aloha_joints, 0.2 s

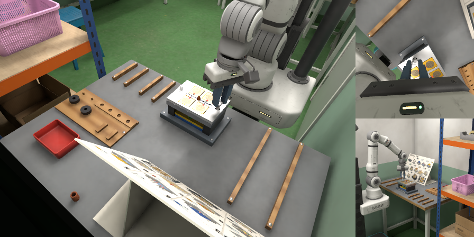R joints 0 -1 132 0 49 120, 394 1 125, 0 0 -100, 87 -50 0, 18. Torso joints 393. Camera 850 153 545, -57 -36 -74, -58 81 6
[-0.003, -0.017, 2.306, 0.000, 0.855, 2.093, 0.16, 0.393]

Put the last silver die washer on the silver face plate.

[-0.004, -0.013, 2.309, 0.000, 0.848, 2.093, 0.00, 0.393]
